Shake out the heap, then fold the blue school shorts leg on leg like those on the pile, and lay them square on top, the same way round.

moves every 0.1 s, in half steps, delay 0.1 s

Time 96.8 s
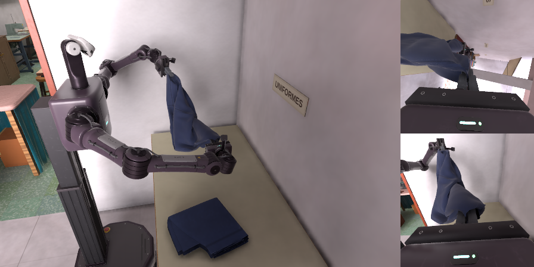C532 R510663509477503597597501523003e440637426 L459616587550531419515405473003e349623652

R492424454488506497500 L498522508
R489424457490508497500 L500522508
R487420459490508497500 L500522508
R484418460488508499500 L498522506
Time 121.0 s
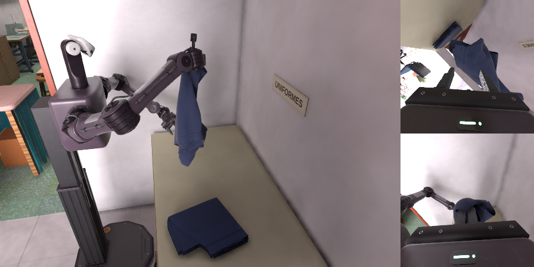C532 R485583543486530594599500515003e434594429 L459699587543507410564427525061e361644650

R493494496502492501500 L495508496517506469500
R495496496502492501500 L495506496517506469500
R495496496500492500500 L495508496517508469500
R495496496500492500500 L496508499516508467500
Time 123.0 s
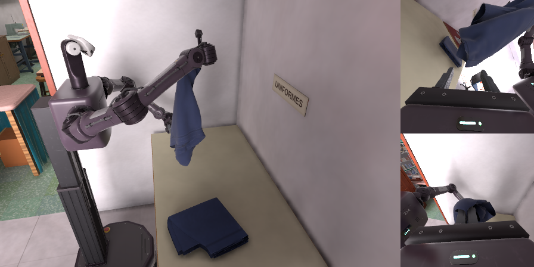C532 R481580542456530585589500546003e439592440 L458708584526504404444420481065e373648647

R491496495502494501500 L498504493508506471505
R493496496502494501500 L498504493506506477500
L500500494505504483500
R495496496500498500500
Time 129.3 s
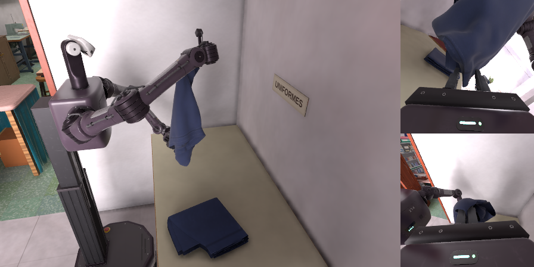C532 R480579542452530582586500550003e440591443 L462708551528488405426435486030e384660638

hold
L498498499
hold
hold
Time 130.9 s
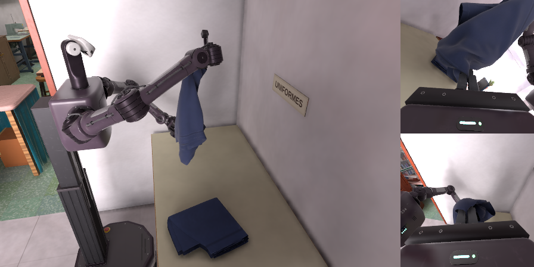C532 R490580540461531587591500541003e440591443 L470697565533495406435427481003e381652643

R540516482498522499500 L536456579507494521500
R536520483498522499500 L533464574506492523500
R530522483498522499500 L529472568506492523500
R526524482498522499500 L523480565506492523500
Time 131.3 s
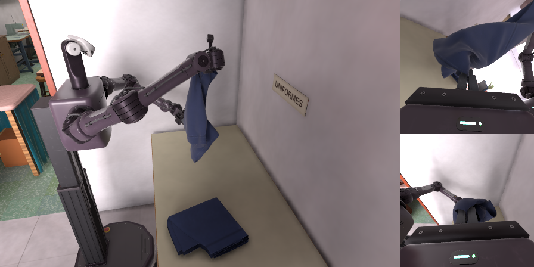C532 R499585537477533592597500525003e439591441 L479688583538505408449418474003e378644647

R521526483498520499500 L519486557506492523500
R519528483500520500500 L514490554506494523500
R515530483500522500500 L507494548506494523500
R511532482498522499500e487508471 L505498541508492523500
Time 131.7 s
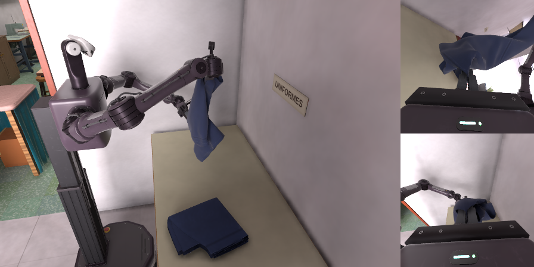C532 R505592534494534594600500507003e436594432 L483686597541517410467411468003e377638649

R505534483498518499500 L498502535509492521500
R501538482498512499500 L491508531511494522500
R493550481500506500500 L486528529512494522500
R485560481 L484548527513494520500
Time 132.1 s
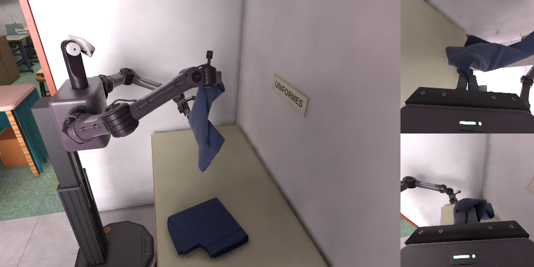C532 R506600531503536593600500497003e433596427 L483688604542529414482410461003e377635649

R477570479 L479568523515494521500
R469576479500500500500 L474578520514494523500
R462578479e483528466 L468586516514494523500
R460576480 L465588513515494521500
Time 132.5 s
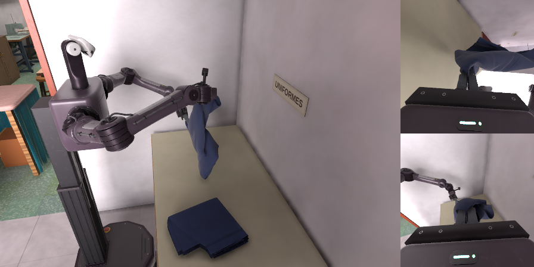C532 R501617527503535593600500497003e430603419 L478704609539545419499413451003e378634649

R457574482 L467582507515494521500
R456570486 L466576503513494520500
R454562487 L463566498
R451554488 L460556493503498503500
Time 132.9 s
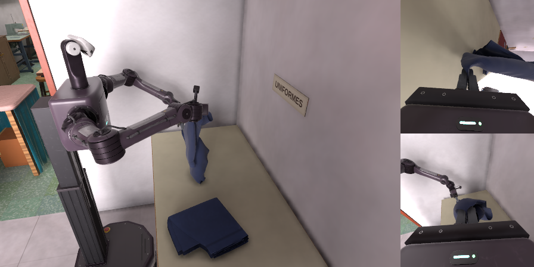C532 R492633524503535593600500497003e425610411 L471722611535557426514419443003e380636648

R447550489 L455552491e494512500
R441548488 L449548490
R438548485 L443546490
R436546484 L439546487
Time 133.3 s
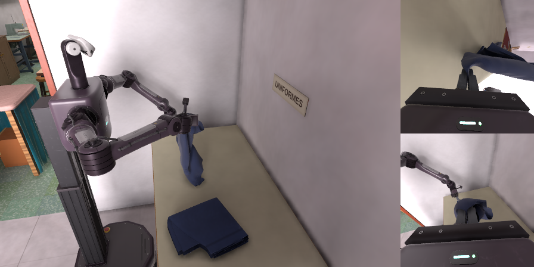C532 R480645522503535593600500497003e418615405 L461734609535558426514419443003e377639649

R435540486 L439542487
R437536487 L441536488
R449526488 L450528492
R461518491 L462520494
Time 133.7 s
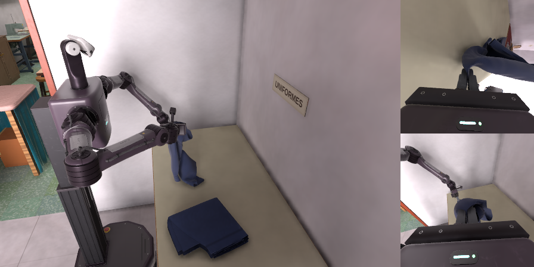C532 R465654519503535594600500497003e408622398 L447744607535558426514419443003e370641650

R478508496 L480510497
R494502498
hold
R499498498
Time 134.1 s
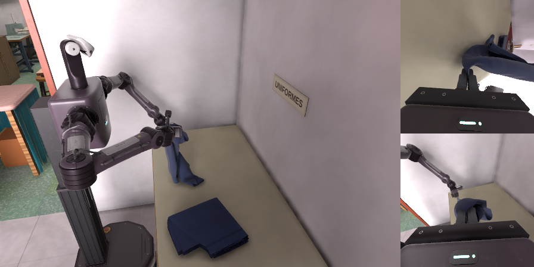C532 R463656519503535593600500497003e406622397 L444745606535558426514419443003e370642650

hold
hold
hold
hold
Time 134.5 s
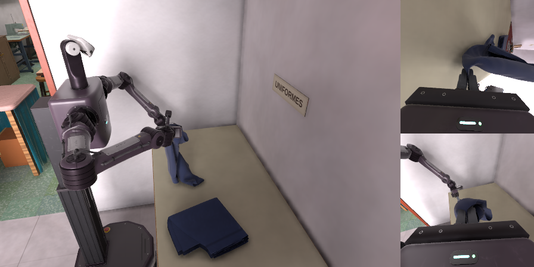C532 R463656519503535593600500497003e406622397 L444745606535558426514419443003e370642650

hold
hold
R510506501 L498500499
R526516503e529486514 L498504499
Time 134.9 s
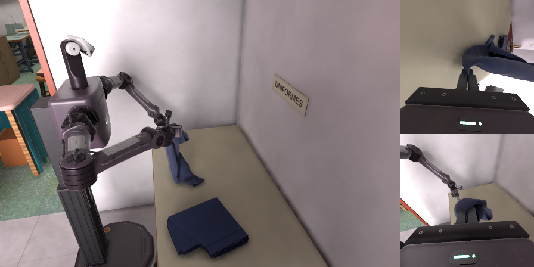C532 R464656519503535593600500497003e406622397 L444745606535558426514419443003e370642650

R542528506 L498508499
R554534507 L498510499
R560542509 L498510499
R562546509499502502500 L498510499502502501500
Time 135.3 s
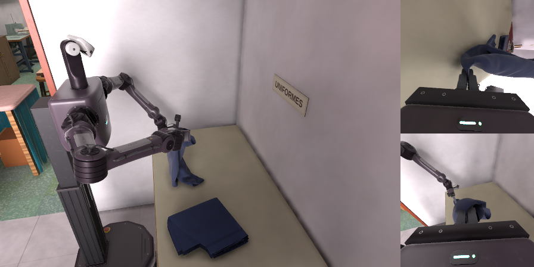C532 R476664521503535594600500497003e417620403 L444748606535558426514419443003e371643649

R562550509496506501500 L498508499
R564550510492510500500e551496541 L498506499
R564552510489512501500 L496506499
R562554509487514503500 L496504499
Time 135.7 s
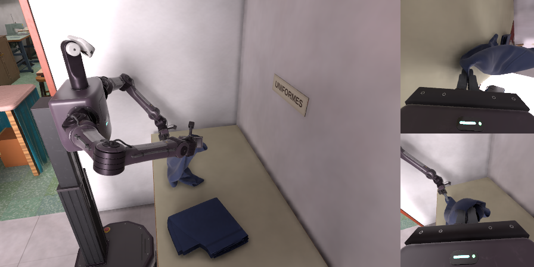C532 R489675523507540592600501493003e426620410 L444750606534559426514420442003e371644649

R560558509485516502500 L498504499
R560558507485516502500 L498504499
R561558505485516502500 L499504498
R559560506485514500500 L499502498
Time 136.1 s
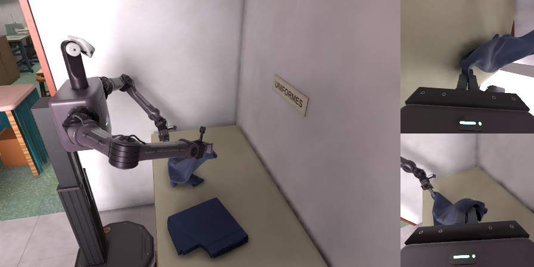C532 R503688525515550585598501482003e435621419 L444751607534559427514420442003e372645649

R554562507483508493500
R554562507483504487500e537514560
R552562506482500484500e538514565
R550564508480498482500e534518570
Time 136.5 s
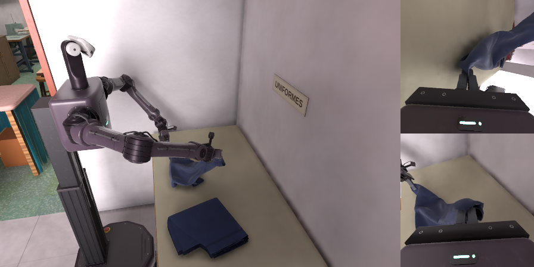C532 R516702527522559578597493477003e443625430 L444751606534559426514420442003e372645648

R547566509479496479500e528526570
R545566509479496479500
R543564510481496480500
R537558508484498483500
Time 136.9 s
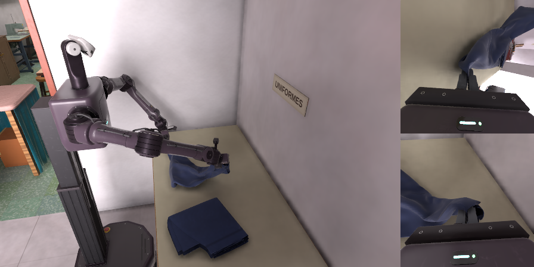C532 R527717530529567569596476484003e449630445 L444751606534559426514420442003e372645648

R527546506487498486500
R518532503491498489500
R508516500493500494500
hold
